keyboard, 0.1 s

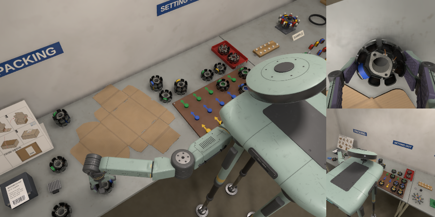R -287 1204 401, 0 100 0, -96 0 -30, 81. Base. Camera 1225, 0 82 58, 100 0 0

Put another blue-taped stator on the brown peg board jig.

> r9 x9
